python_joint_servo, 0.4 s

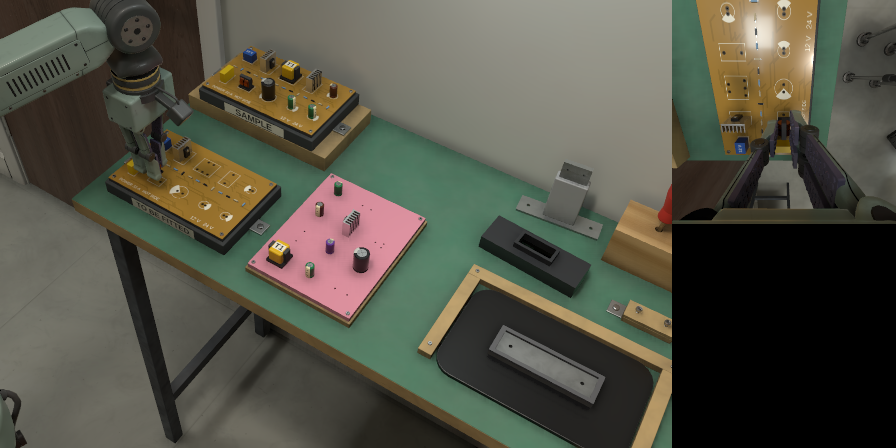R joints -83 101 80 91 78 99 68, 659 318 932, 0 0 -100, -98 -22 0, 14. Torso joints 618. Camera 250 -435 1728, 49 45 -75, 71 -71 4
arm.servo_j([-1.443, 1.769, 1.402, 1.582, 1.366, 1.735, 1.179])
arm.gripper.move(0.014)
torso.move(0.618)

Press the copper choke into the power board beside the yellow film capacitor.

arm.servo_j([-1.446, 1.759, 1.415, 1.593, 1.377, 1.722, 1.176])
arm.gripper.move(0.007)
